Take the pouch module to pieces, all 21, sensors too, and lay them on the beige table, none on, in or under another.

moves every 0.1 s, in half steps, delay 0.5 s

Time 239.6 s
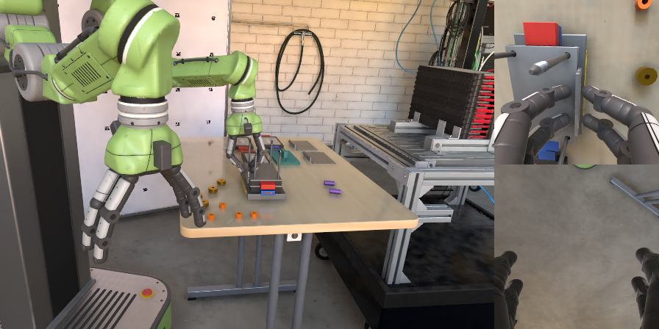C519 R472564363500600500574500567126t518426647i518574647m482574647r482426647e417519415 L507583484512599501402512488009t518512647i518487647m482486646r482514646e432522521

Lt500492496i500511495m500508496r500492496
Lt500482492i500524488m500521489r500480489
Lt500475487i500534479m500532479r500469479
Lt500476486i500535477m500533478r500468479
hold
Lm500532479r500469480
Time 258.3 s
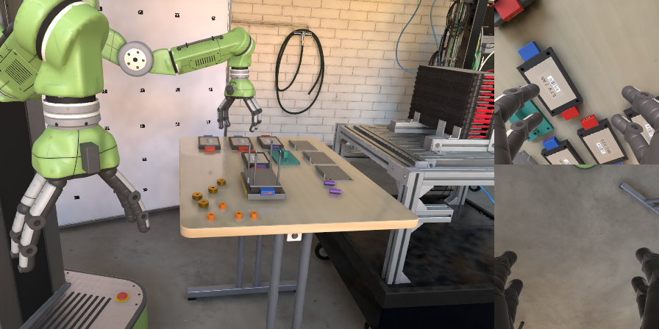C519 R452564357500600500574500568126t518426647i518574647m482574647r482426647e398518409 L502568540506600499407506535088t519556647i518453647m482454647r482549647e423519528

L492500373498476496500t500489500i500512500m500511500r500487500e508496460
L488502393497482497500t500488500i500506500m500505500r500493500e507500464
L488502427497488497500t500487500i500505500m500504500r500494500
L491500467t500487500r500496500
Lt500497498i500507498m500506498r500493498
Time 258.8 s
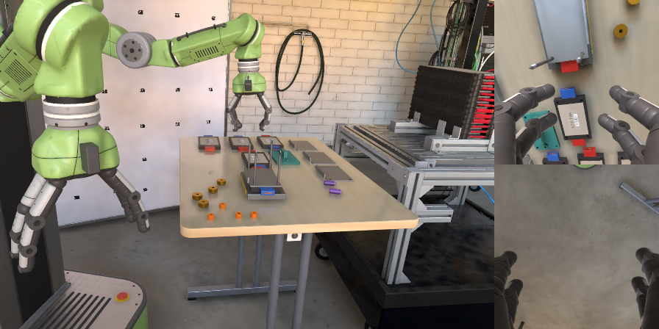C519 R452564357500600500574500567126t518426647i518574647m482574647r482426647e398518409 L509560507510599501401510503056t519542647i518470647m482471647r482532647e427513519

Lt500491497i500515495m500515495r500484495
L499500504t500497499i500503499m500503499r500497499
Lt500490498i500508497m500508497r500492497
Lt500500502i500492503m500492503r500508503
L500500503r500507502
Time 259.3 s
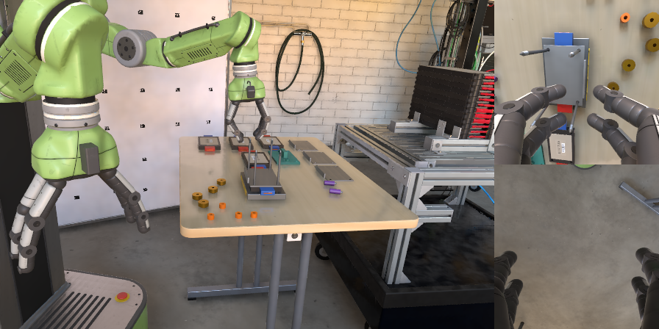C519 R452564357500600500574500567126t518426647i518574647m482574647r482426647e398518409 L507561484512599502402513488027t519523647i518481647m482481647r482520647e428512511

Lm500492503
hold
Lt500501500
Li500499500
L499506502
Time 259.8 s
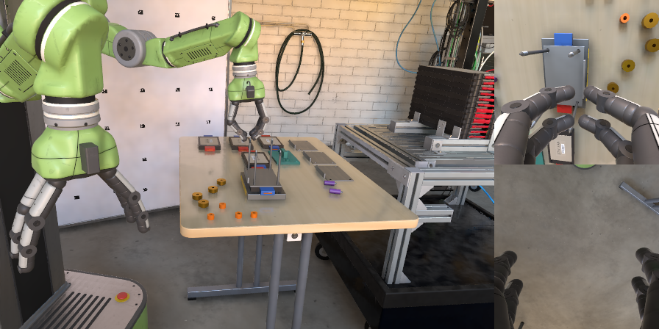C519 R452564357500600500574500567126t518426647i518574647m482574647r482426647e398518409 L507561484512599501401513488008t519514645i518490644m482490644r482510644e428512511

L496534502500498500500
L494568500
L496600499
L497610500500500500500
L499590502
L499556502
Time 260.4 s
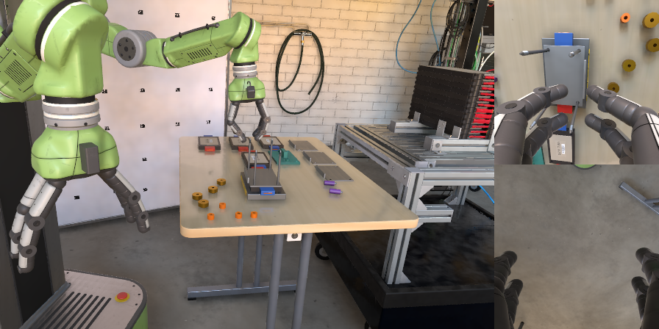C519 R452564357500600500574500567126t518426647i518574647m482574647r482426647e398518409 L507561484512599501401512488020t519518647i518482647m482482647r482518646e429512511

L499524502
hold
hold
hold
hold
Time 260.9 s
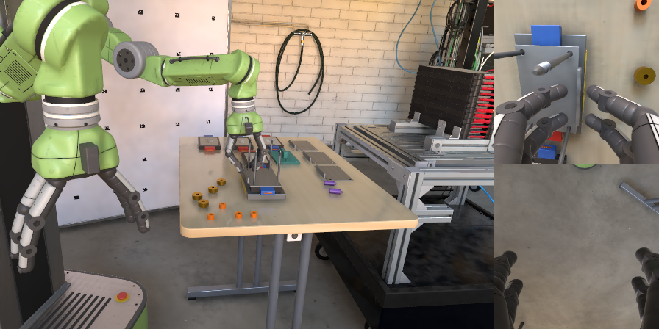C519 R452564357500600500574500567126t518426647i518574647m482574647r482426647e398518409 L507584484511599502401511487020t519518647i518482647m482482647r482518646e428520511

hold
L500498500
L498496499
hold
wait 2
Lt500494500i500505500m500505500r500495500
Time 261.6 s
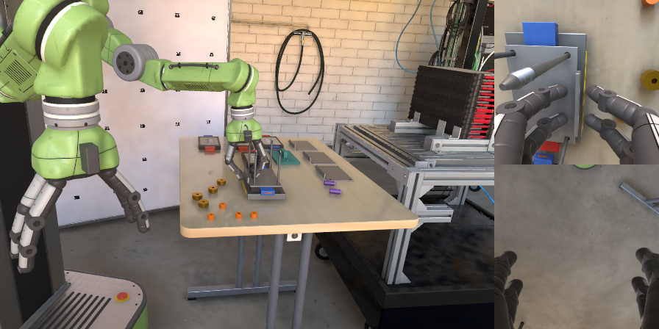C519 R452564357500600500574500567126t518426647i518574647m482574647r482426647e398518409 L507587484512599502402512487020t519518647i518482647m482482647r482518646e427521512

hold
Lt500494500i500505500m500506500
Lt500494500i500506500m500506500r500495500
Lt500494500i500505500m500506500r500495500
Lt500494500i500506500m500506500r500495500
Lt500495500i500506500m500506500r500495500
L499500502t500499499i500501499m500501499r500495500
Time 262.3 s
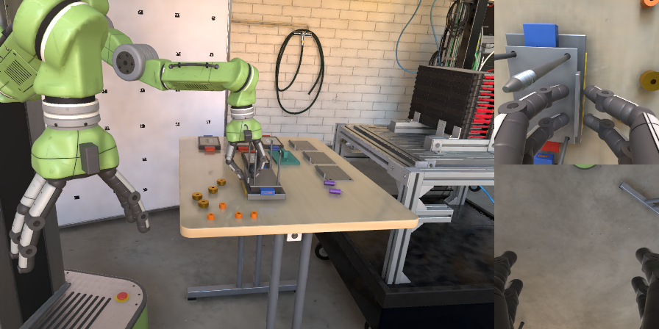C519 R452564357500600500574500567126t518426647i518574647m482574647r482426647e398518409 L507587484512599502402512487013t519514647i518485647m482485647r482515647e427521511

Lt500496498i500504498m500504498r500498499
Lt500487494i500516492m500517492r500486493
Lt500479489i500529484m500529484r500475485
Lt500474484i500536477m500536476r500467478
Lm500535477r500468479
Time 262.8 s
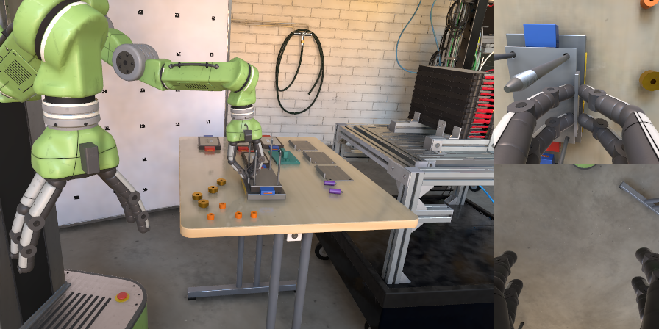C519 R452564357500600500574500567126t518426647i518574647m482574647r482426647e398518409 L507587484512599502402512487001t519508648i518491648m482491648r482509647e427521511

Li500534478
Lt500475485
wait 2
L499494502
L499484502500498497500
L499466502
L499448502
L499426502
L499412502
L499406502
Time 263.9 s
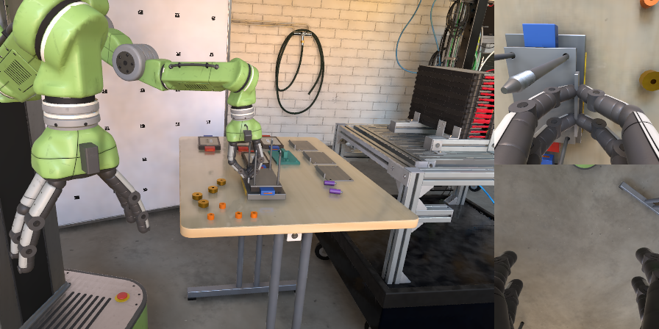C519 R452564357500600500574500567126t518426647i518574647m482574647r482426647e398518409 L507587484512599502402512488000t519506647i518493646m482493647r482507646e427521511

L499410502
L499442502500500500500
L499476502
hold
hold
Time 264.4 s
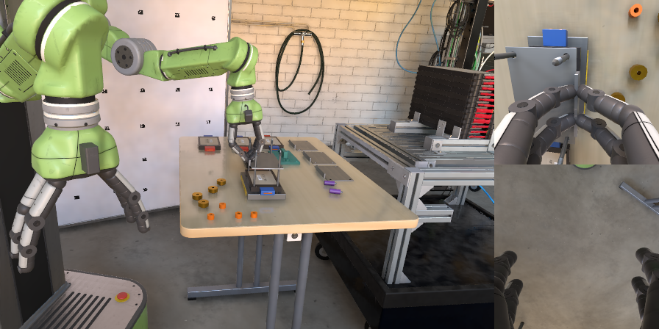C519 R452564357500600500574500567126t518426647i518574647m482574647r482426647e398518409 L507572484513599501402513487000t519506647i518493646m482493647r482507646e427517512

L525496526
L552494554
Re501498498 L577494580e558496515
L588500592
L592500596
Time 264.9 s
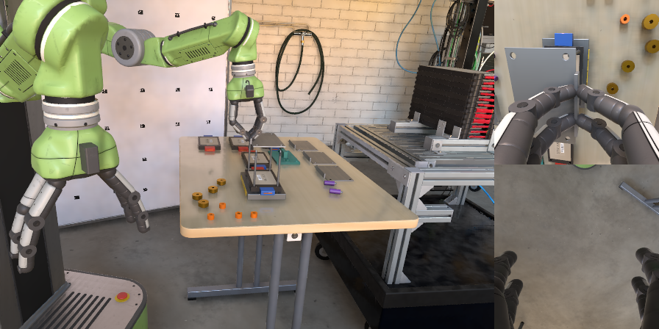C519 R452564357500600500574500567126t518426647i518574647m482574647r482426647e398518409 L507560484513599501402513487000t519506647i518493647m482493647r482507646e428512511

L591498594
L580510582
L564530567
L539570543
L519604524
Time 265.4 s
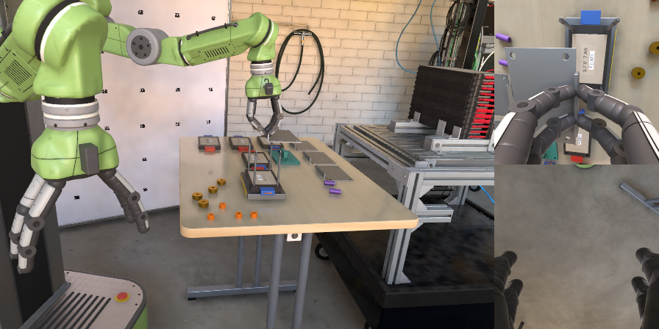C519 R452564357500600500574500568126t518426647i518574647m482574647r482426647e398518409 L520560497512599501402512487000t519506647i518493647m482493647r482507646e438510514

L505622509
L500616503501502496500
L497590500
L496562499
L497532500
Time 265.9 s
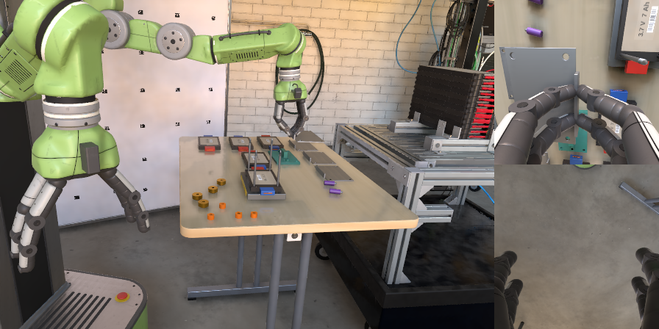C519 R452564357500600500574500568126t518426647i518574647m482574647r482426647e398518409 L539567516512599501402512487000t519506647i518493647m482493647r482507646e454507520

L494518500
L497506500
hold
hold
hold
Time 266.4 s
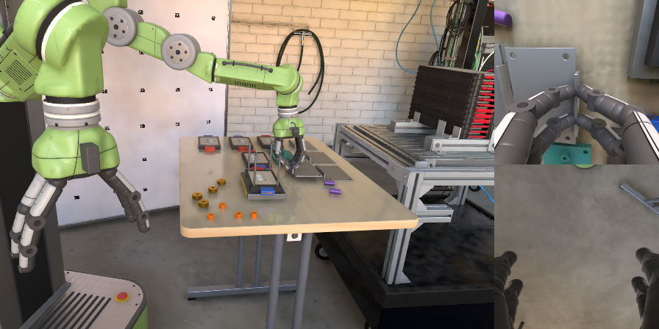C519 R452564357500600500574500567126t518426647i518574647m482574647r482426647e398518409 L540592517513599501402513488000t519506647i518493647m482493647r482507646e457513521

hold
hold
L497500500
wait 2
Lt500487494i500519491m500519491r500483492
Lt500500501i500501500m500501500r500499500
Lt500501500i500499500m500499500r500501500
L497500500t500501500i500499500m500499500r500501500
L497492500t500502499i500499499m500499499r500501499
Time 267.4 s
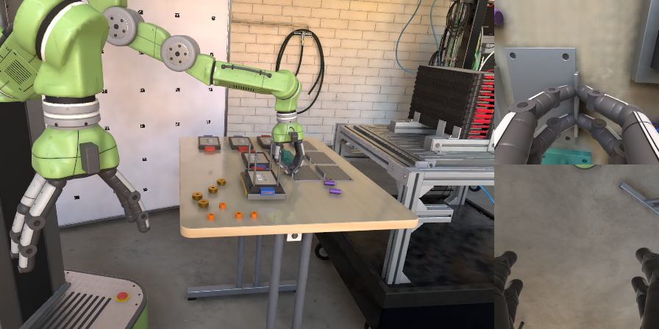C519 R452564357500600500574500567126t518426647i518574647m482574647r482426647e398518409 L540595517514599502402514488000t519506647i518492647m482493647r482507646e456514520

L497478500t500502499i500498499m500498499r500502499
L500446500499500502500t500509499i500492499m500492499r500509500
L500416500500500503500t500513500i500487500m500486500r500516501
L499390502500500506500t500517500i500483500m500483500r500519501
L496378499499500507500t500517500i500482500m500482500r500519500
L489382485498498509500t500518500i500482500m500482500r500518500e509454495
L477402468499498510500t500518500i500481500m500481500r500518500e502466486
Re501500498 L458440441499500510500t500518500i500481500m500481500r500519500e488478474
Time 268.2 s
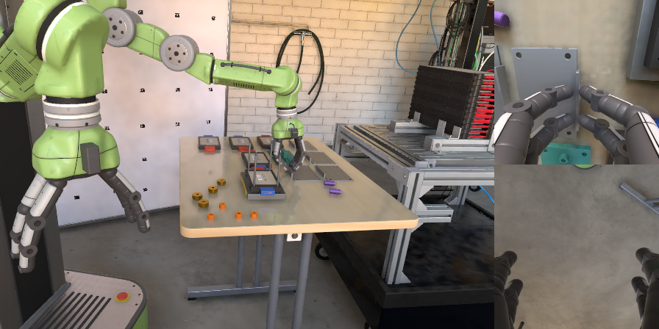C519 R453564357500600500574500567126t518426647i518574647m482574647r482426647e398518409 L540590517513599501402513488007t519511646i518488646m482489646r482511646e455513521

L442478417499500510500t500517500i500482500m500482500r500518500
L427500400499500510500r500511500
L424502397499500510500
L431504408498500509500
L447504427
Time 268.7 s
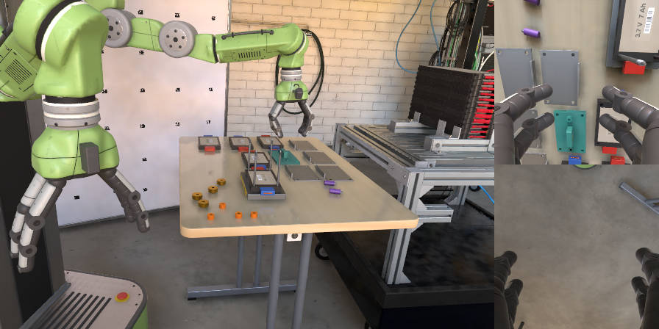C519 R452564357500600500574500567126t518426647i518574647m482574647r482426647e398517409 L538563514508600501401509487060t519538647i518463647m482463647r482538647e455504519

L468502457499500504500
hold
hold
hold
hold
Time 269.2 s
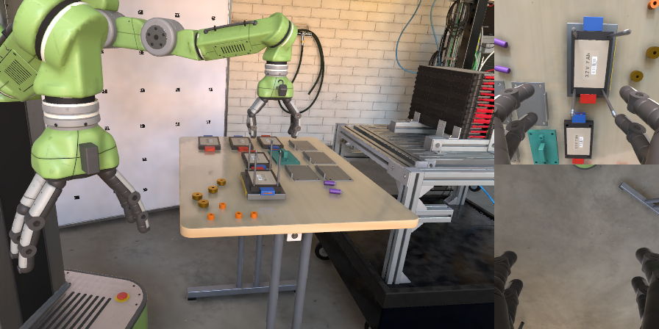C519 R452564357500600500574500567126t518426647i518574647m482574647r482426647e398518409 L521560491502600500401502487094t519555647i518445647m482446647r482555647e446504511

hold
hold
hold
hold
L499522502e503522500
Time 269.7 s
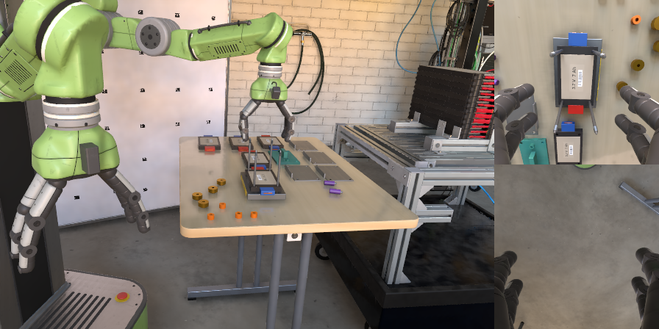C519 R452564357500600500574500568126t518426647i518574647m482574647r482426647e398518409 L518561485500600500401500487094t519555647i518445647m482446647r482555647e444504509

L499550502e500532500
L499584502
L499598502
L497604503
L499590502
L499562502
L497538500
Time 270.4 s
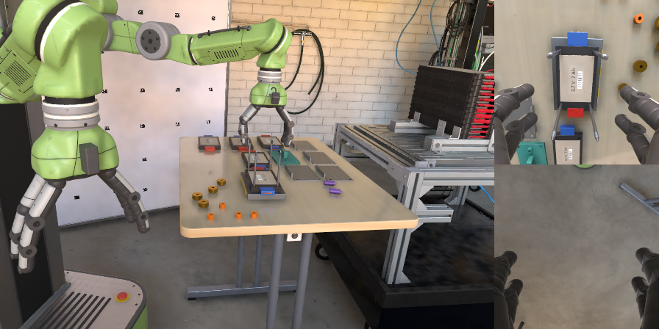C519 R452564357500600500574500567126t518426647i518574647m482574647r482426647e398519409 L518566485500600500401500487094t519555647i518445647m482445647r482555647e444507509

L499516502
hold
L499498502
hold
Lt500496500i500502500m500503500r500498500
